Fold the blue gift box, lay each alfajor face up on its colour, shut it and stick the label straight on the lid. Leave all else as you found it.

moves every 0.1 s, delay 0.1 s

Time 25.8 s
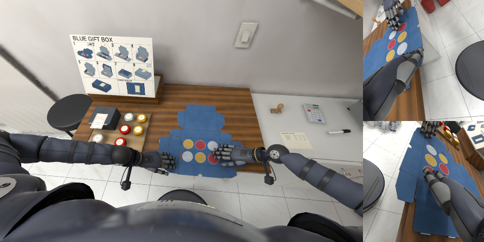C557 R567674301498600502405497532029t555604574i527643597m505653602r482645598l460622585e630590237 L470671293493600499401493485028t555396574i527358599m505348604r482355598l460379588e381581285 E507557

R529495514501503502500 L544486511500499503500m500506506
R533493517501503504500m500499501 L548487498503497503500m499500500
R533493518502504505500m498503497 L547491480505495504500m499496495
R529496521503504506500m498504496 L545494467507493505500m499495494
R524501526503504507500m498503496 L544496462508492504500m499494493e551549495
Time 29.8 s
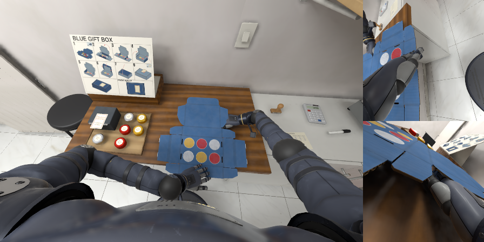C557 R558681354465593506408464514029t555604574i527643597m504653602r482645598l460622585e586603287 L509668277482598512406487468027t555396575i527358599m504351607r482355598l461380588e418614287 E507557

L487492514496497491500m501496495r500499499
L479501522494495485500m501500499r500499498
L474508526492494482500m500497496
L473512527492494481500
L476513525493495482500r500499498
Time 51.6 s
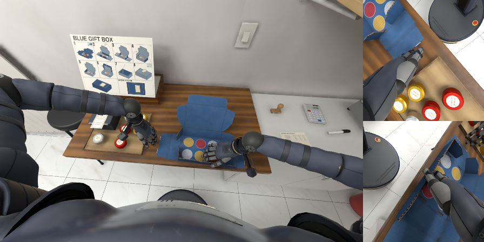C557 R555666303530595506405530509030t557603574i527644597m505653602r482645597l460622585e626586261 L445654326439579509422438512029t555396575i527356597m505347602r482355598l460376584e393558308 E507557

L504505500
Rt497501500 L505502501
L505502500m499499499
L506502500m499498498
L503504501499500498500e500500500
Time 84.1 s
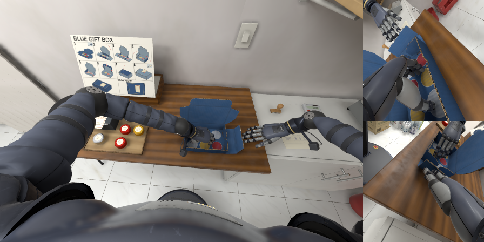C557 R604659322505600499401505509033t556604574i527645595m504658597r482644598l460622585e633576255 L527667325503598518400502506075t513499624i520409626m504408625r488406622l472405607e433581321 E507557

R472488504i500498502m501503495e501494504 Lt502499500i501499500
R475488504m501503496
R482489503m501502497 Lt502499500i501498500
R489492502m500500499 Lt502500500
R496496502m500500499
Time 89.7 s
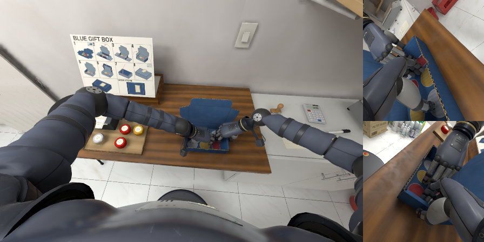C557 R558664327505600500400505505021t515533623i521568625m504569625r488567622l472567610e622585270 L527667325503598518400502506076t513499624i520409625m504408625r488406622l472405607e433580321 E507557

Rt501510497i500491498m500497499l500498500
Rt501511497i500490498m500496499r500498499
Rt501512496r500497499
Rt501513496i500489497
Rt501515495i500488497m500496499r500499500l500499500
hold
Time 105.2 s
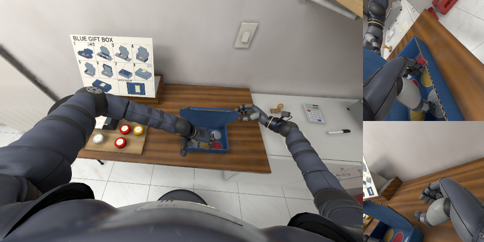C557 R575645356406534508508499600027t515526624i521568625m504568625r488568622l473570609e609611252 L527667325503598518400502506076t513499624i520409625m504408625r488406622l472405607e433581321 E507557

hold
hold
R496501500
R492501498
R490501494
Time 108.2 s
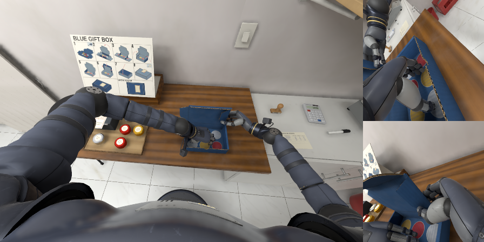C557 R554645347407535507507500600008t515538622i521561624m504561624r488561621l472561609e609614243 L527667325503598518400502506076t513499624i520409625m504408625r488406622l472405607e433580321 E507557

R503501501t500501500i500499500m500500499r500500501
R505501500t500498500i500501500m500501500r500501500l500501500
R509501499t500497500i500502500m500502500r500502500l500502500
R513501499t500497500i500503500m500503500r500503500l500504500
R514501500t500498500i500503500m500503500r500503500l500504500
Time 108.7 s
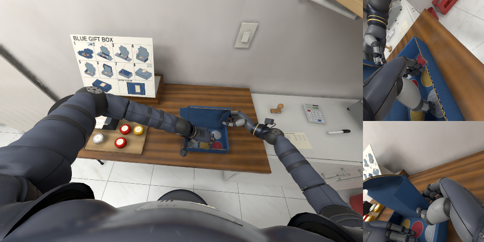C557 R557645346407535507507499600016t515533623i521564625m504564625r488564621l473563609e610613242 L528667325503598518400502506076t513499624i520409625m504408625r488406622l472405607e433580321 E507557

R515501502i500502500
R521501502500499499500t500500499
R527501501499498498500i500499500
R531502501499498497500t500497500i500499500m500501500r500502500l500505500
R530502500500497496500t500496501i500501500r500503500
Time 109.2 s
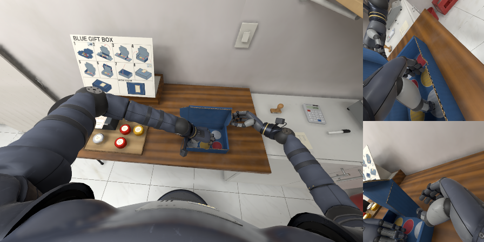C557 R568645345407537505506500600019t515532622i521566625m504566625r487565621l473566609e612611242 L528667325503598518400502506076t513499624i520409625m504408625r488406622l472405607e433580321 E507557

R524501500500497497500t500495502i500502501m500502501
R516501501500498498500
R508501502
Rt500499500
hold
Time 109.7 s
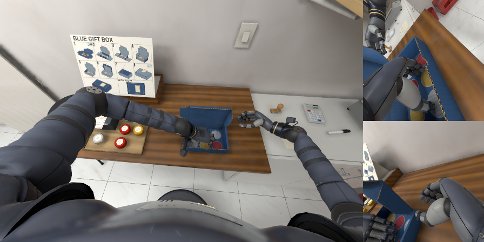C557 R577645345409541502502499600026t515527624i521567626m504568626r487568621l473570609e614609244 L527667325503598518400502506076t513499624i520409625m504408625r488406622l472405607e433580321 E507557

hold
R500501501 L496507501m500499500
R500501500500499499500t500496500i500504500m500504500r500504500l500504500 L495501502t502501500i501498500l500499500
R501501495501495495500t500488500i500512500m500512500r500511500l500512500e507493501 L496487501t502503500i501497500m500498500r500498500l500498499
R502499488503489490500t501480500i500520500m500518500r500519500l500519499e511488501 L495471500500498501500t501504500m500497500
R504497477506480483500t501479500i500521500m500516500r500517501l500519498e515483501 L490462498498497500500i500498500r500498500l500498499e485473506
R505498467509472477500t500486500m500514500r500514500e518479500 L480464497495496500500
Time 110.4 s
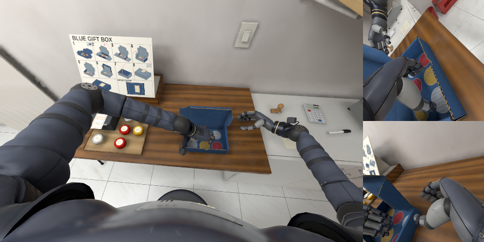C557 R577645340414550493490497599058t515511625i521584626m504583626r487584622l472587609e618604243 L525659324501599517400501504082t515502624i521405625m504405625r488404622l473406607e428573322 E507557

R506498462511467473500e520475498 L465475499491493499500
R503498460512465471500 L452487502487490499500
R495499464516465472500 L443494504485489499500
R486501470520466475500 L441497506484488498500t500495500i500505500m500504500r500503500l500505502
R476503479523468478500 L449498510483485496500t500487500i500513500m500512500r500511500l500513502e458490478
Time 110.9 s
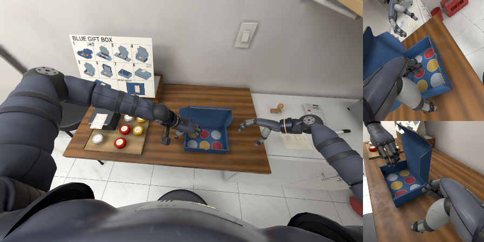C557 R580646322457586471437495577078t515500624i521593626m504594626r487594622l473595607e626594241 L505649324502600500401501490083t515502624i521404625m504404625r488404622l473405607e411562319 E507557

R470504486525469482500 L458497515482482493500t500487500i500513500m500512500r500511500l500512501e458510471
R464505492525471485500 L470498523479476488500t500488500i500512500m500512500r500511500l500511500
R459505495524473487500 L481497534476469484500t500489500i500512500m500512500r500512500l500511500
R454505501519479491500 L487498539474465480500t500490500i500512500m500512500r500512500l500505500
R451504506512485495500 L491498540473463478500t500491500i500505500m500511500r500512500l500504500
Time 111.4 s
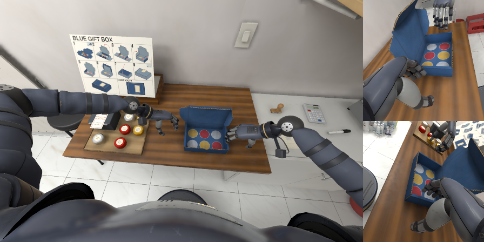C557 R562649316501600507403499525078t515500624i521593626m504594626r487594622l473595607e625597243 L486646336532589466418508444044t515483624i521425625m504424626r488422622l473426609e390571302 E507557

R451506510507491498500 L496500540475462476500t500493500i500505500m500506500r500505500l500503500
R455509512504495499500 L502501540478462474500t500497500r500504500
R467518513501497500500 L511502535483465475500t500501500i500501500m500501500e512553473
R481525512 L520502529489469476500t501494499i500503499m500502499e522560470
R494526509501499501500 L522503519494477482500t500499500i500501500m500501500e524550474
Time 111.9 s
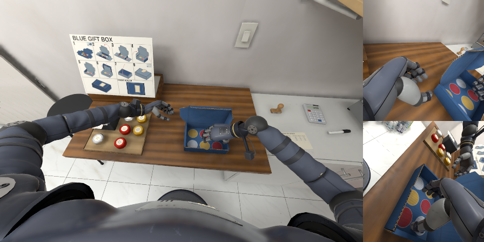C557 R541654321503599517401501512078t515500624i521593626m504594626r487594622l473595607e614607252 L488645356582552474468503405030t515476624i521431625m504432626r488431622l473429609e392590292 E507557

R502521506 L520502508497486490500t501494499i500503500m500502500e520534482
R503513503 L514500502499493495500t500501500i500499500m500499500
R501505501 L507500500i500499500
hold
hold
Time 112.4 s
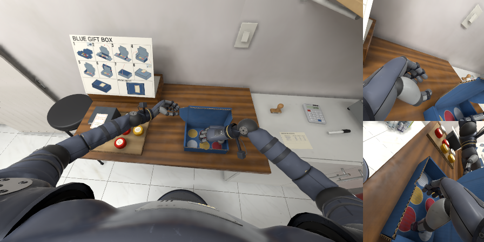C557 R540663325502598518401500511078t515500624i521593626m504594626r487594622l473595607e609610253 L496645362594534493492500400026t515474624i521432625m504432625r488432622l473429609e399606283 E507557

hold
hold
R501499499
R501499498 L502500499
R500499498
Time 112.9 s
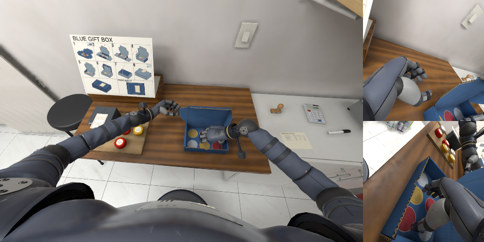C557 R540663325502598518401500511078t515500624i521593626m504594626r487594622l473595607e610610253 L496645362594534493492500400027t515474624i521432625m504432625r488432622l473429609e400606283 E507557

hold
hold
R500504500
R500509500
R499512500499501500500
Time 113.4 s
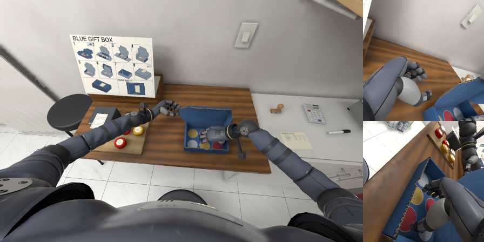C557 R540663324502598518401500511078t515500624i521593626m504594626r487594622l473595607e610610253 L496645362594534493492500400027t515474624i521432625m504432625r488432622l473429609e400606284 E507557

R499512500
R500510500 L503499497
R501510499 L506499494
L508500491
R500510500 L507500488
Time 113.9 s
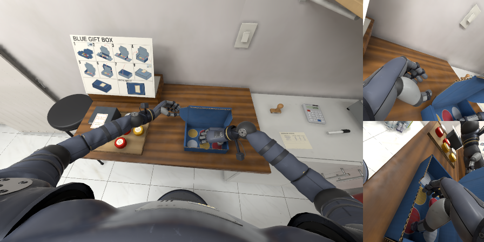C557 R540667325500598517401498512078t514500624i521593626m504594626r487594622l473595607e609611253 L497645361594534493492500400027t515474624i521432625m504432625r488432622l473429609e400606284 E507557

Rt501500500 L505500485
L504500483t501501501
Ri500502499 L506500482t501503501
Rt501502500i500503499 L509500483
R502509500 L514499487t503506502
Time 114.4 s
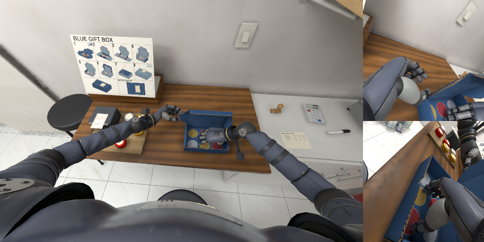C557 R539667325500599517401498512079t514499624i521592625m504594626r487594622l473595607e609611253 L500645351594534493493500400023t513470623i521432625m504432625r488432622l473429609e397606279 E507557

Ri500503500 L517500492t504507502
R502509500i500503500 L520500497t504507502
Rt501503501 L521500501t504507501
Ri500503501 L518500503t504506501
Rt502503501 L514500502t502500500i500503500m500503500r500502500l500503500
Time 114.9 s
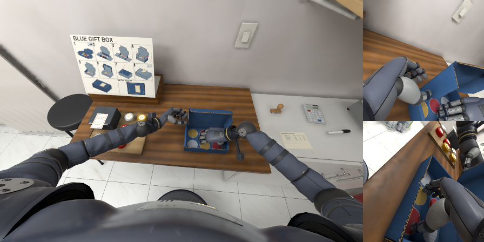C557 R540667325501599517401499511079t515499624i521593625m504594626r487594622l473595607e609611253 L507644349594534493492500400027t514475625i521432625m504432625r488432622l473429609e400607282 E507557

Ri501503500 L513500501t500492499i500502500m500501500
L512501500t500484496i500505499m500502499r500504500l500505500
Rt501503500i500501500 L510501502t501483496i500505499m500502499r500504500l500504500
Rt501508501i500497501m500498500 L508500503t500494499i500502500m500501500
L506500503i500502499r500503499l500502500
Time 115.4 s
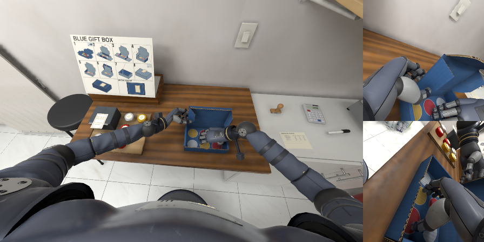C557 R540667325501598517401499511078t515500625i521593625m504594626r487594622l473595607e609611253 L513644349594534493492500400015t516466623i521436625m504435624r488436622l473435609e403608286 E507557

Rt501507500i500497500 L504501503t500497499i500504499m500502500r500503499l500502500
L504501503t501495499i500505499
Rt501507500
Rt501505501 Lt501493499i500504499m500502500l500501500
Rt501503501i500499501 Lt501492498i500505499m500503500r500502500
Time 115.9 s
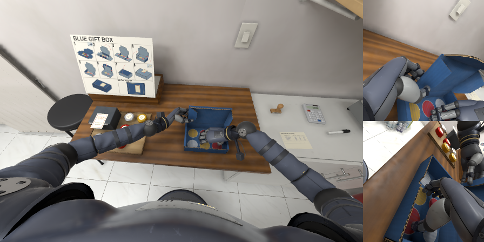C557 R540667325501599517401499512075t514502624i521592625m504592626r487594622l473595607e609611253 L515644349594534493492500400011t515463623i521438624m504437624r488438621l473437609e404608286 E507557

Rt501502500m500501499 Lt501492497i500506498l500502500
Rt501501500 Lt501491497i499507498m500504499r500503499l500502500
Rm500501500 Lt501490497i499507498r500503499l500502500
Rt501500500i500501500 Lt501493498i500505499m500502499l500501500
L498501501t500499499i501500500m500499500r500500501l500499500
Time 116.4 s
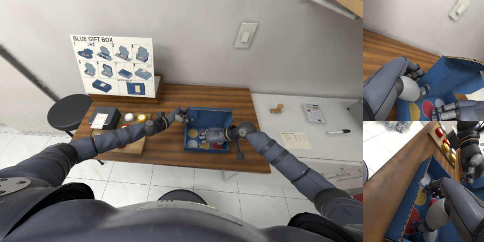C557 R539667325500599517401498511076t514502624i521592626m504593625r487594622l473595607e609611253 L515644349594534493492500400003t516460622i520442624m504440624r488440621l472440609e404608286 E507557

L495501500t500501500i501499500r500499501l500499500
L491501500t500503500i500497500m500498500r500498500l500498500
L487501501t500502500i500497500m500497500r500497499l500496500
L486501502t500502500i500497500m500496500r500496499l500495500
Rt501499500 L486501504500500501500t500502500i500497500m500496500r500497500l500496500
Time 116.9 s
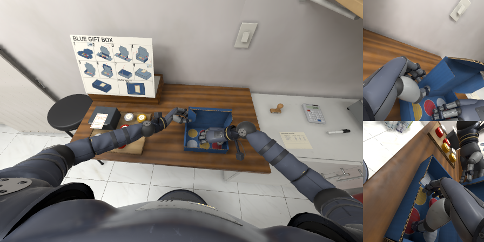C557 R539667325501598517401499511076t514502624i521592626m504593625r487594622l473595607e608611253 L511644349594534493492500400012t515464623i521437624m504437625r487437622l472437609e402607285 E507557

L480501505500501502500
L474501505500502503500i500501500m500499500
L470501505500502503500t500504500i500500501r500498500l500496500
L471501505500503503500t500506501i500499501m500499501
L477501503500503503500t500506501i500497500r500498500
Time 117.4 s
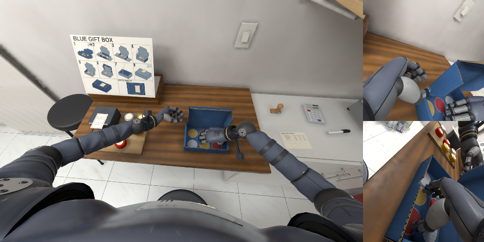C557 R539667325500598517401498511076t514501624i520592626m504593625r487594622l473595607e609611253 L498645350592538491490500401019t515468623i521435625m503433625r487433622l472431609e394602281 E507557

L485500503500502502500t500504501i500498500
L494501503t500503501
hold
hold
L500501501
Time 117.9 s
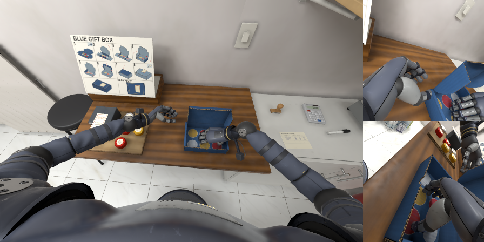C557 R539667325500598517401498511076t514501624i520592626m504593625r487594622l473595607e609611253 L492645351591540488487500401027t515474625i521433625m503432626r487432622l472430609e392601281 E507557

Li499499500
Lt500504501i499494502m501504497r500501499
Lt500515502i498482503m501517486r501512493l501505499
Lt500527501i496471500m502521470r502525476l505523488
Lt500531498i495471497m502517460r502526456l507531469
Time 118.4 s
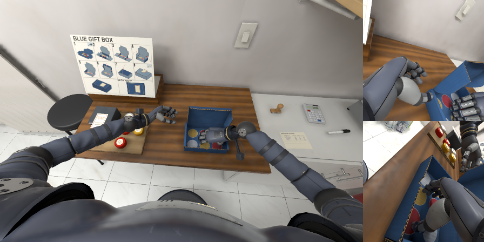C557 R539667325500598517401498511076t514501624i520592626m504593625r487594622l473595607e609611253 L492645351591540488487500401037t515484626i520419628m504445615r488441616l473434608e392601281 E507557

Lt500522496i496481496m502507467r502514459l505521459
Lm500502485r501502474l501507468
Lm500501494l500500486
Lm500500497r500499496
L499501502500501501500t500491502i500509502r500499498l500499496
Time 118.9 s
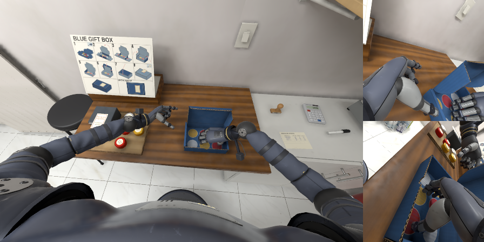C557 R539667325500598517401498511076t514501624i520592626m504593625r487594622l473595607e609611253 L492645351591540488487500401071t515512623i515394624m506457576r490460568l479462564e392601281 E507557

R502506500t501499500i501502500m500501500r500501500l500501500 L491500500505504503500t500483502i500512502
R501501500t501497500i501503500m500502500r500502500l500502499 L480500498511507506500i500514501r500500499l500500497
R500490498t501496500i500503500m500503500r500502500 L466500493519513511500t500497501i500504501m500500499
R498477496 L453498489527519515500t500501500i500501500e482492479
R500467494i500501500r500501500l499503499 L444498485531523518500i500501500
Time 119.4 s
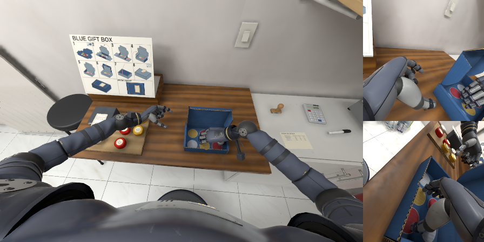C557 R539662323502599517401500512082t515498624i521595626m504596625r487596622l473594607e610610252 L478645347580558486467523409051t515499625i515408626m506457574r490460566l478461559e386598272 E507557

R503465491 L441498484534524519500t500494500i500507500m500500499r500500499l500500499
R514471490499502500500 L440499484535525519500t500490500i500510500m500500497r500500497l501500497
R525480490499504500500 L440500483534526519500t500500499i500501499m500500501r500500501l501500500e481478482
R536489489498505500500 L440500482534526520500t500505499i500498499r500500501l500500501
R542493489498505501500t500496500i500504500m500504500r500504500l500503499 L440501481535525520500t500503499i500496499
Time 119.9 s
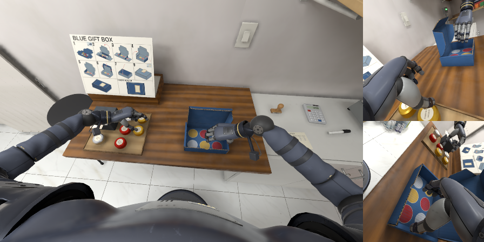C557 R547649319503599516401500515083t515498624i521596626m504596625r487596622l472597606e617604249 L447645340552585501424547454043t515493625i515414625m506457573r490460565l479461558e377591264 E507557

R545493491497506501500t500495500i500505500m500505500r500505500l500504498 L439502481535525519500i500498500l500500501
R544490494496507501500 L439502481534525519500t500499500e484468482
R542487499495508501500 L440504481533524519500e485465484
R541485503494509501500 L441506482531523519500
R539484504494510501500 L444510485526520516500e495488481
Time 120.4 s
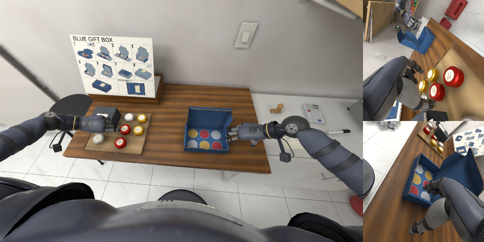C557 R570643315502600509404500528093t515493624i521601626m504601625r487601622l472601604e630590239 L414646332529587540405523520046t515495624i515411625m506457574r490460566l479461560e368574253 E507557

R536484504494510502500 L449513488521515512500e503514477
R528487503495508502500 L460515490512509507500e507524481
R519491503497505501500 L473513494505504504500e508523490
R509496502498502500500 L487509499
L496505500
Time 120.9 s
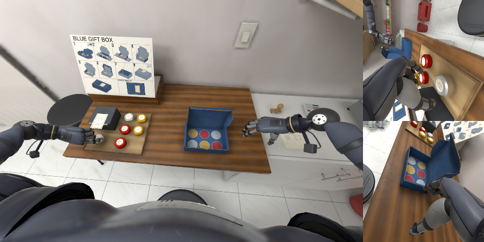C557 R586636317500600500409500542093t515493624i521601626m504601625r487601622l472601604e634580236 L392652327526578557409500542046t515495624i515411625m506457574r490460566l479461560e369579244 E507557

hold
hold
R500500499
L501500500
R498501500t500508500i500493500m500493500r500493500l500494503
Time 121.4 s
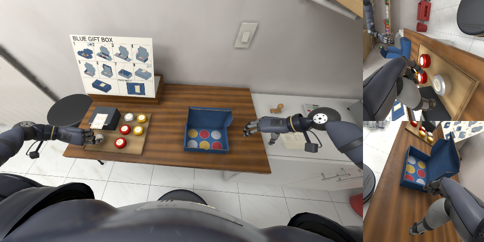C557 R586636317500600500409500541093t515493624i521601626m504601625r487601622l472601604e634580236 L392653327526578557409500541046t515495624i515411625m506457574r490460566l479461560e369579244 E507557

R492503500501498500500t500513500i500489500m500488500r500488500l500490504
R483505499501496499500t500512500i500490500m500488500r500488500l500490504
R474507498502493499500t500512500i500490500m500488500r500488500l500492502
R467509498503491499500t500513500i500490500m500488500r500488500l500487501 L499500500
R463510498503491499500t500512500i500490500m500488500r500488500l500487500
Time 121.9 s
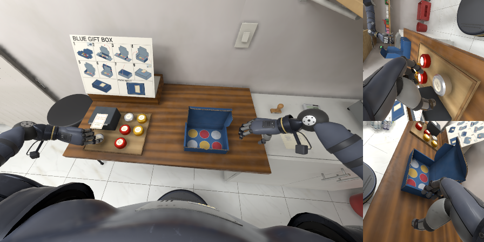C557 R575640316501600503405500533056t515512625i521583626m504582626r487582622l472584609e631586239 L392653327526578557409500541046t515495624i515411625m506457574r490460566l479461560e369579244 E507557

R462509499503491499500t500510500i500490500m500488500r500488500l500489500
R461509500502492499500t500509500i500488500m500489500r500490500l500495500
R461508501500493499500t500507500i500493500m500494500r500494500l500495500
R461506503499494499500t500503500i500494500m500497500r500497500l500495500
R461505505498496498500
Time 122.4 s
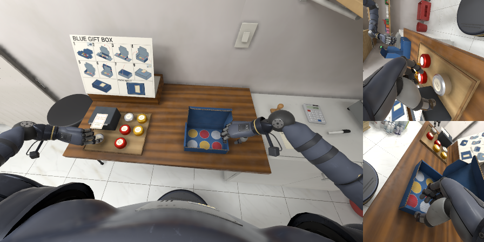C557 R556644317503600505402502520030t515524625i521570626m504568626r487569622l472572609e625596246 L392653327526578557409500541046t515495624i515411625m506457574r490460566l479461560e369579244 E507557

R461505505498496498500t500505499i500495499m500498499
R461505505498496498500t500502500i500499500m500499500
R461505505497496498500i500501500
R460505506498497499500m500501500
R460504506498497499500
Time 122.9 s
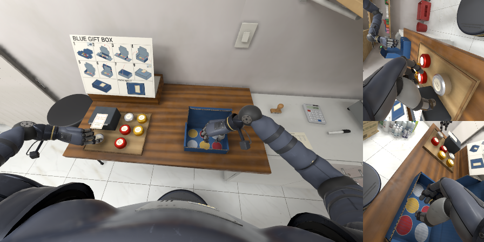C557 R535647319506600501401506512025t515527624i521567626m504567626r487568622l472570609e611605261 L392653327526578557409500541046t515495624i515411625m506457574r490460566l479461560e369579244 E507557

R461503505499497498500
R462502505500497498500
R466503504500498498500
R472505504500498498500
R481506503
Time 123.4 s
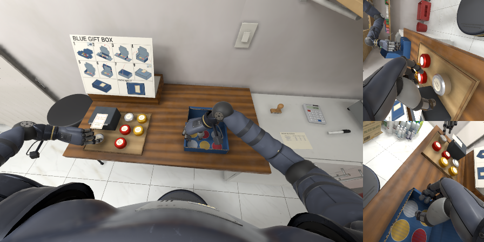C557 R514649322511599499401511506026t515527625i521568626m504568625r487568622l472570609e593611274 L392653327526578557409500541046t515495624i515411625m506457574r490460566l479461560e369579244 E507557

R492507502
R498505501
hold
hold
hold
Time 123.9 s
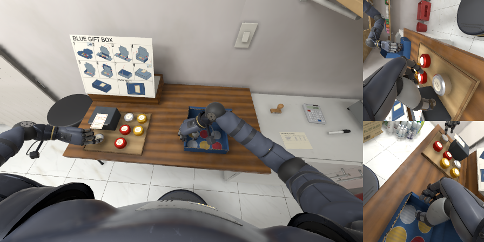C557 R511651323511599500401511506026t515527625i521568626m504568625r487568622l472570609e590612275 L392653327526578557409500541046t515495624i515411625m506457574r490460566l479461560e369579244 E507557

hold
hold
R500505500
R500510500
R500512500
R501513500499500500500
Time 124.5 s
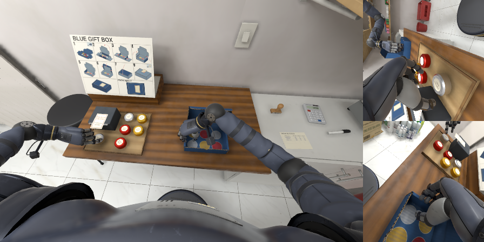C557 R511653323510599500401510506025t515527625i521567625m504568625r487568622l472570609e590612275 L392653327526578557409500541046t515495624i515411625m506457574r490460566l479461560e369579244 E507557

R503516500
R504518500i500505501
R505518500i500507502m500503502
Ri500509503
Ri500511504m500505504
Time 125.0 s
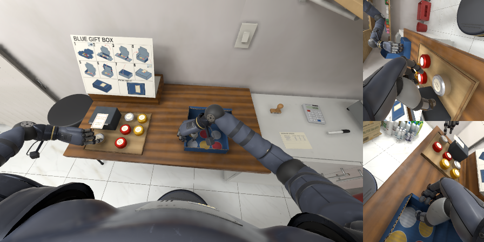C557 R510654324507600500400507506021t515527625i521561623m504564623r487568622l472570609e590613275 L392653328526578557409500541046t515495624i515411625m506457574r490460566l479461560e369579245 E507557

Ri500512504m500506504
Ri500514504m500507504
Ri500515504m500508504
R505515499i500516504m500508504
R505506499i500517504m500509504
R505497499t500496500i500521503m500512504r500503500l500504500
R506492498t500488500i500529500m500519502r500511500l500511500
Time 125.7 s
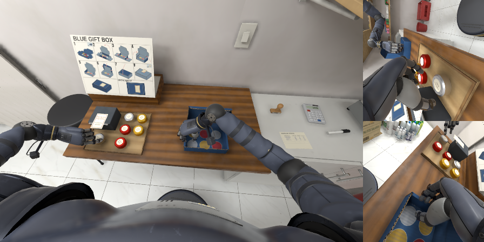C557 R511653324509600500401509506028t515526625i521568626m504570626r487568622l472570609e590612275 L392653328526578557409500541046t515495624i515411625m506457574r490460566l479461560e369579244 E507557

R509489497t500488500i500520498m501517500r500511500
R521486494501501501500i500500499m500507498r500509500l500508500 L500499498
R535486493501503502500i500490500m500497498r500504500
R548491492501504503500m500494499
R555495492501504503500t500499500 L501500501
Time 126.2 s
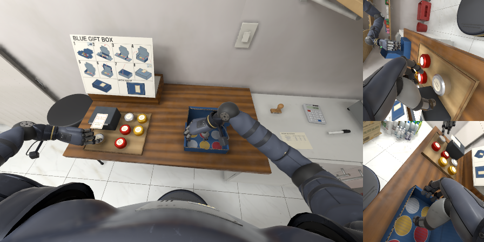C557 R526646320507600500401507510053t515514625i521582626m504583626r487581622l472583609e603608268 L392652327526578557409500541046t515495624i515411625m506457574r490460566l479461560e369579244 E507557

R558496491502505503500i500498500
R558495491503505502500
R557495491503505502500
R557495492502506502500
R557493496501508502500
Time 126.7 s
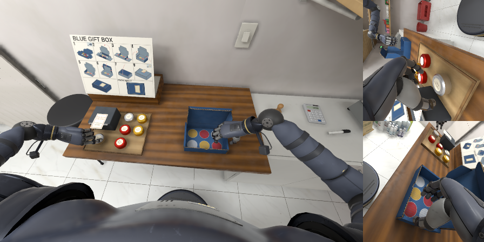C557 R557644316502600505402501520052t515513625i521580626m504581626r487581622l472583609e625596247 L392653327526578557409500541046t515495624i515411625m506457574r490460566l479461560e369579244 E507557

R556490500499510502500
R553488503497512501500
R548488504496512501500
R536490504497510501500
R524494503498506500500
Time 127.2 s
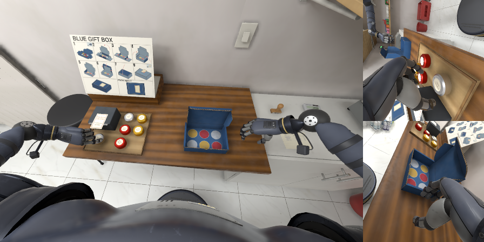C557 R582638316500600501407500538052t515513625i521580626m504581626r487581622l472583609e633583237 L392653327526578557409500541046t515495624i515411625m506457574r490460566l479461560e369579244 E507557

R512497501499503500500
hold
R499500500
hold
hold
